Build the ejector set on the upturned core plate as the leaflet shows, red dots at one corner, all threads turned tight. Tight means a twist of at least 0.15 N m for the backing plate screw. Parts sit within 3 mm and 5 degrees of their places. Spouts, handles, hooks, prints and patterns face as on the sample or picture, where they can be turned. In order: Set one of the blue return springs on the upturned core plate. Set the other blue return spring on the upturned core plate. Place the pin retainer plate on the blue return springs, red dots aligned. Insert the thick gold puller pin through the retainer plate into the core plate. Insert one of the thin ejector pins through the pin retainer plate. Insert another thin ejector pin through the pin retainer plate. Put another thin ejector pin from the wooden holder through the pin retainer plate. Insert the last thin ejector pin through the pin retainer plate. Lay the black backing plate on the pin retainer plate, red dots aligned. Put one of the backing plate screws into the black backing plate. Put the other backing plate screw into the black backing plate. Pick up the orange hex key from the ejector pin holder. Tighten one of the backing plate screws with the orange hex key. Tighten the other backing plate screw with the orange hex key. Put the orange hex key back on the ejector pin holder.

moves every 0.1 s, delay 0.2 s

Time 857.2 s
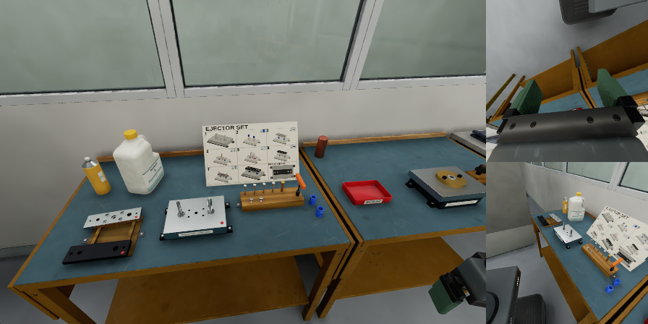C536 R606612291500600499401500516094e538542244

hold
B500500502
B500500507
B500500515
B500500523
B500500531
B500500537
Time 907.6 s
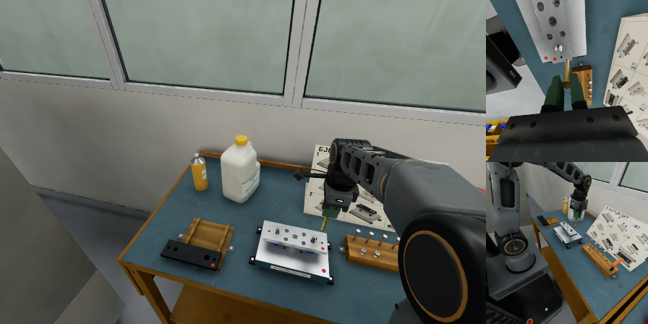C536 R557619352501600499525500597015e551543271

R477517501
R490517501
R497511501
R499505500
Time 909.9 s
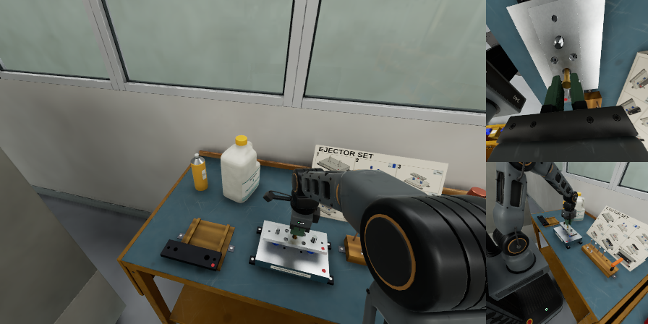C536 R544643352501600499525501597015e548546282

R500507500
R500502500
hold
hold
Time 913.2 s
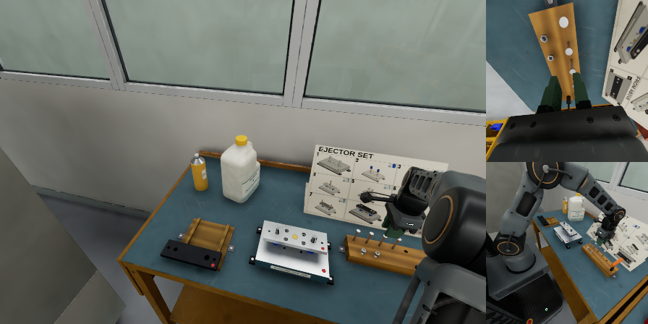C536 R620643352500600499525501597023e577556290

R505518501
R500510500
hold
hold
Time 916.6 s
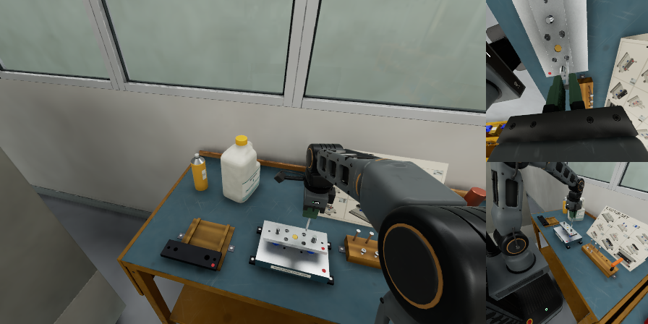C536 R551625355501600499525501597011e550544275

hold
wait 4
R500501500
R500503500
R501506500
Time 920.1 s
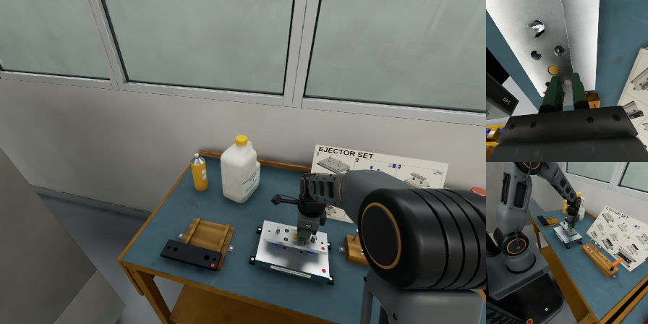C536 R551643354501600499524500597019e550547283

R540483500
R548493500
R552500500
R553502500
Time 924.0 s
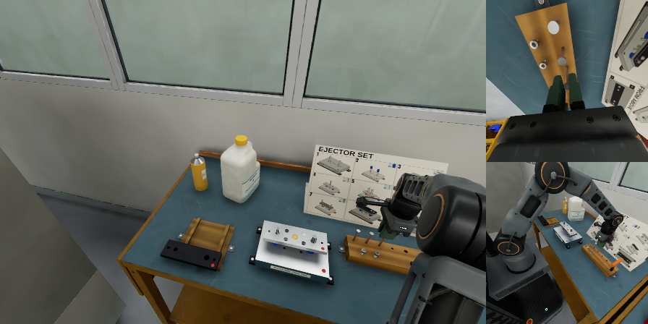C536 R615645355500600499525501597011e575555291

R475462497
R463471495
R455478495
R452484495
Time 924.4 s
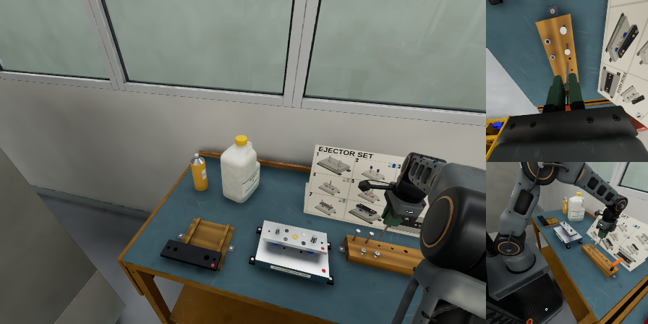C536 R610630354501600499525501597011e570551285

R451487495
R450490495
R449492495
R450494495
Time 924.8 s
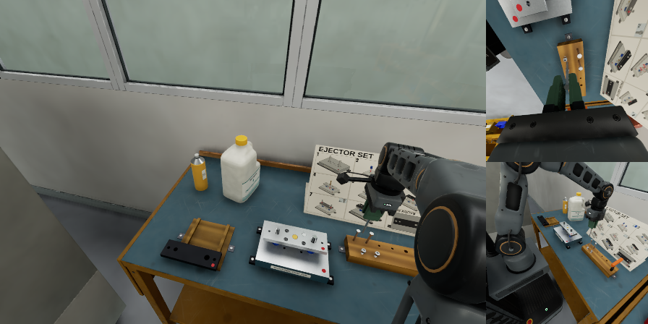C536 R591622352501600499525501597011e560545277

R449496494
R449499494
R450503495
R456509496
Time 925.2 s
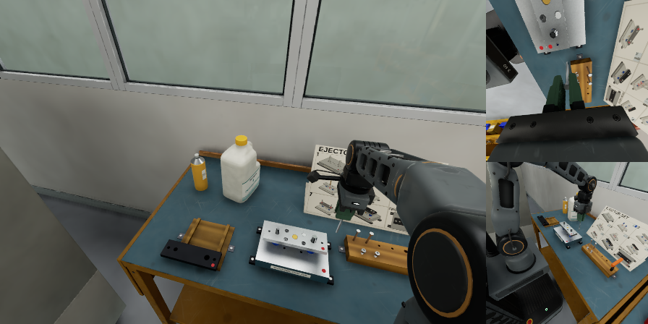C536 R567619349501600499525500597011e552542269

R465514497
R479518498
R491518500
R498511500
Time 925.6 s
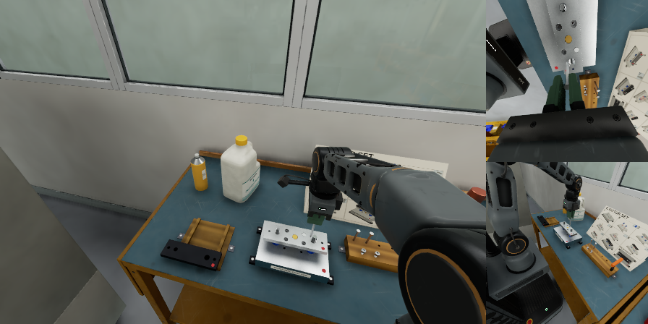C536 R550623347501600499525501597011e550542268

hold
hold
hold
hold
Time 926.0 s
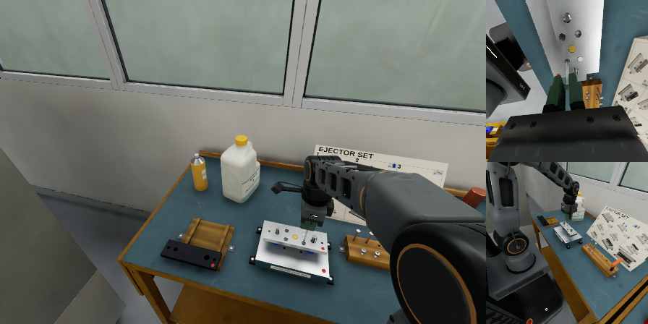C536 R548627347501600499525501597011e550542269

R500500500
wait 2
R500501500
R500503500
R500506500
R500507500
R500507500
R500508500
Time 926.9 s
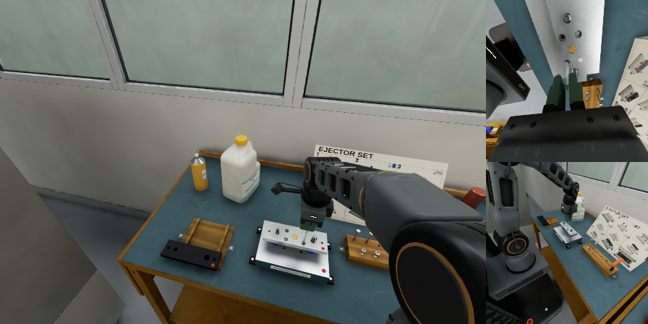C536 R548629347501600499525501597011e550543270

R500512500
R500517500
R500521500
R500522500
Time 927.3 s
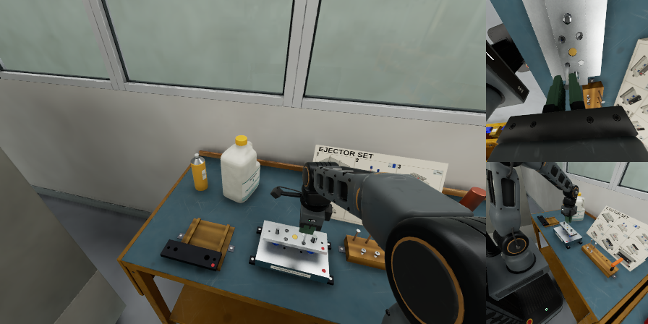C536 R548633347501600499525501597011e550543273

R501523500
R501523500
R500519500
R500514500
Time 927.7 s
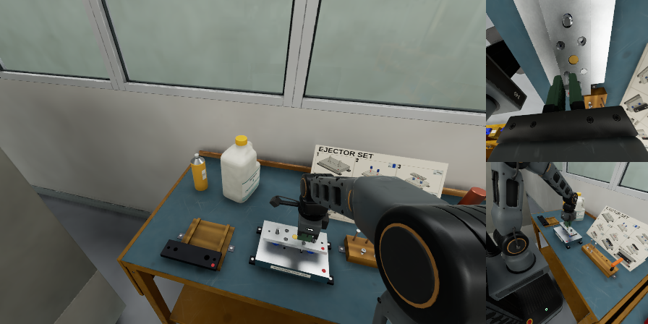C536 R548643347501600499524501597011e550545278

R500507500
hold
hold
R500500500
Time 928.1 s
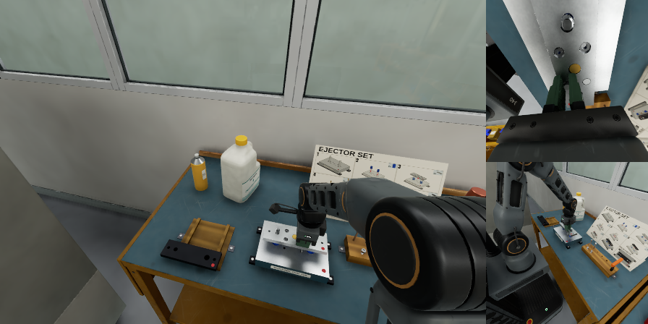C536 R548648347501600499524501597011e550545280

hold
R500500500500500499510
R500500500500500499508
R500500500500500500500
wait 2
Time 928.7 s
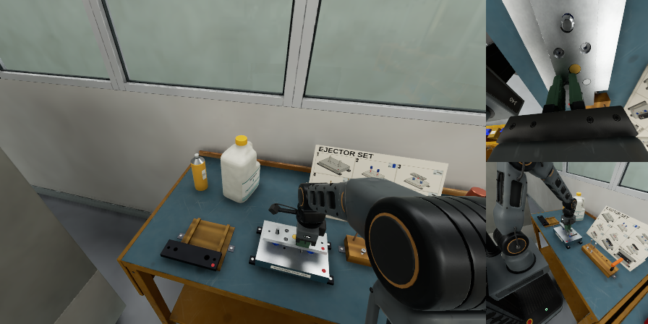C536 R548648347501600499525500597011e549545280

hold
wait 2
R500489500
R502479500500500500503
R509472501
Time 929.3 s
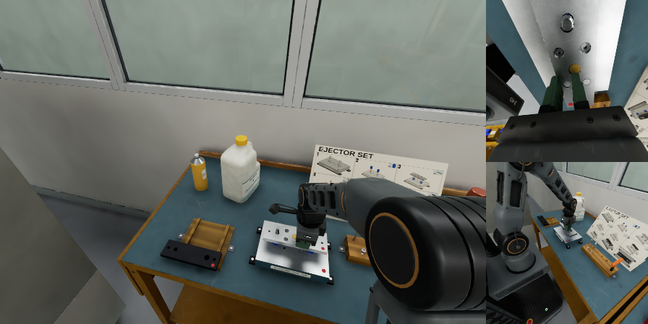C536 R548648347501600499524501597019e549545280

R519471503
R533480505
R545492507
R550501508
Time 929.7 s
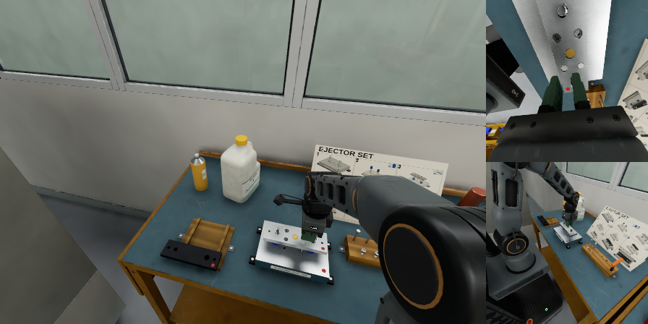C536 R554636348501600499525500597022e551544274

R551503508
R550505508
R550506508
R550508508
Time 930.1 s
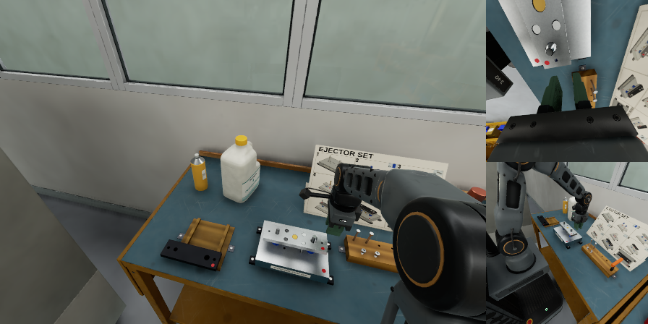C536 R572636351500600499525501597022e556545278

R549510507
R548513507
R544515507
R534520506
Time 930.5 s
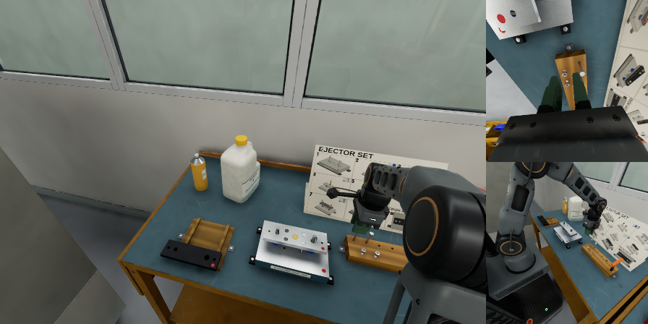C536 R596640354500600499525501597022e566551287

R521523504
R510522502
R503516501
R500509500
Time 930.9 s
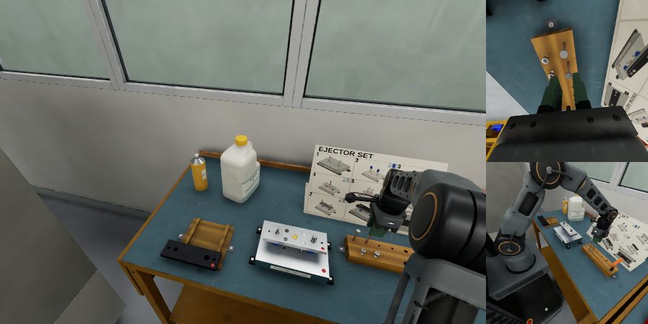C536 R607647356500600499525501597022e572555292

hold
hold
R499499500500500500485
hold
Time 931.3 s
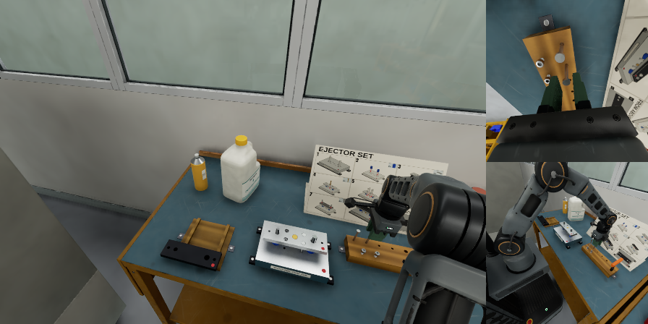C536 R608651357501600499525501597022e573556294

R500500500
hold
hold
hold
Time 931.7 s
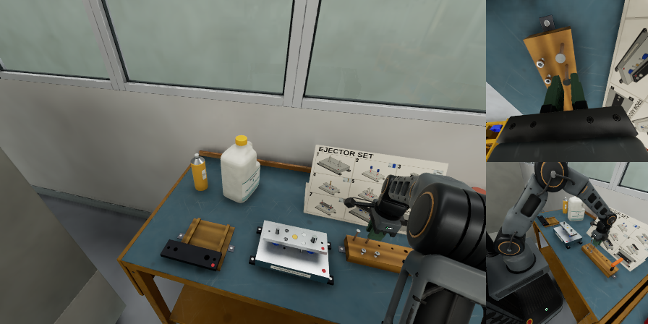C536 R608651356501600499525501597011e573556294

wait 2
R500490501500500500504
R500478500
R499464500
R497457500
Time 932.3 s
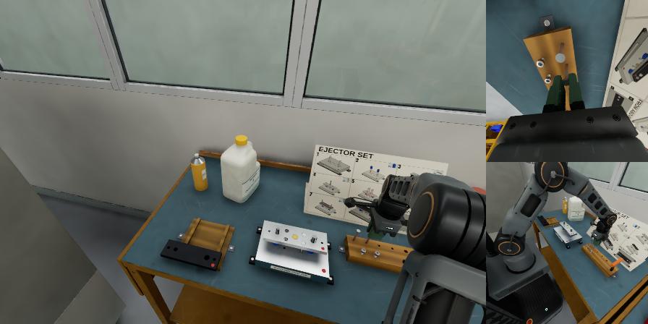C536 R608649357501600499525501597010e572555292

R486457500
R474462500
R462470500
R455479501
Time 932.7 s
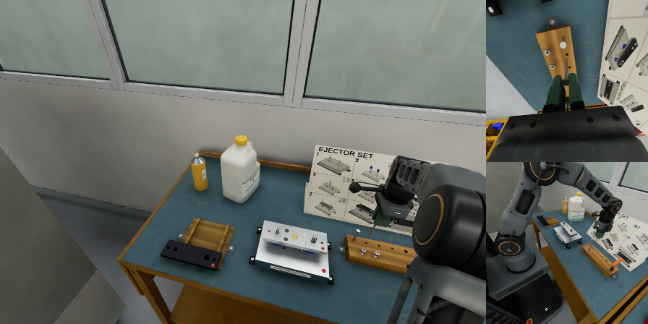C536 R604631357501600499525501597011e567550285

R451485501500499501500
R449488501
R449490501
R450492501
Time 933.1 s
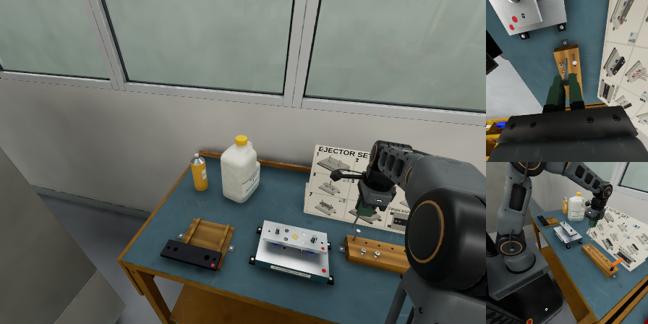C536 R585622357501600499524501597011e558546279

R449494501
R449496501
R448499501
R450503501
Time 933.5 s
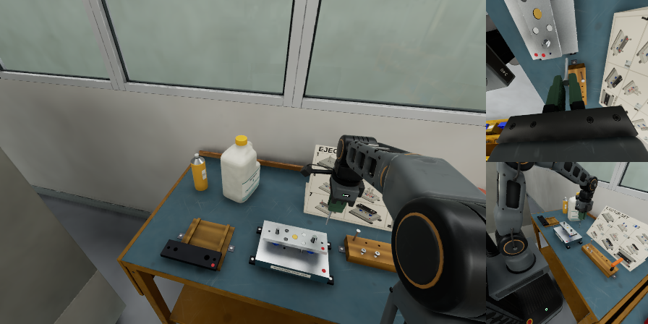C536 R564619357501600499524501597011e552544276

R456509501
R464514501
R478518501
R491517501
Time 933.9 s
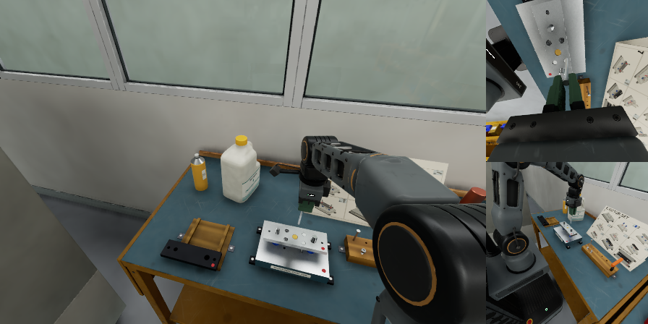C536 R544621357501600499524500597011e548545277

R498511500
hold
hold
hold
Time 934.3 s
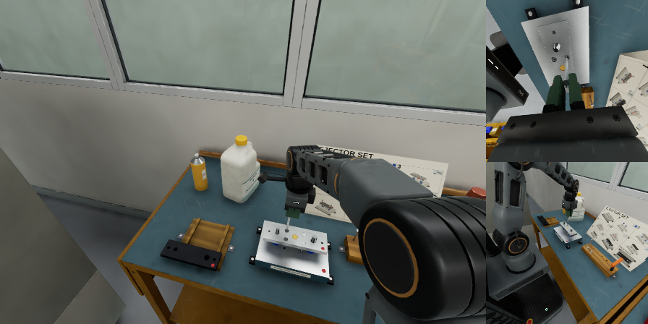C536 R539627357501600499524501597011e547545279

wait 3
R500502501
R500503501499500499500
R500505501
R500506500
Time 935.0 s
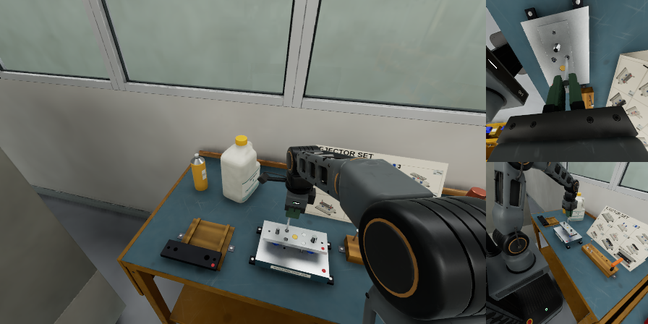C536 R540627357500600499524501597011e547545279

R500507500
R500508500
R500513500
R501517500
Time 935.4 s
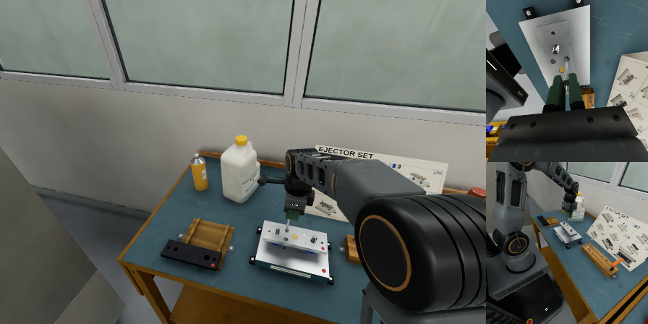C536 R539630357501600498524501597011e547546280

R501521500
R500522500
R500523500
R500523500
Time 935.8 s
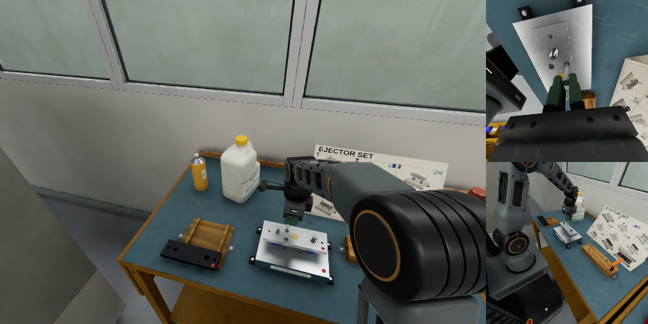C536 R540637357501600498524501597011e547547283

R501519500
R500515500
R500507500
hold
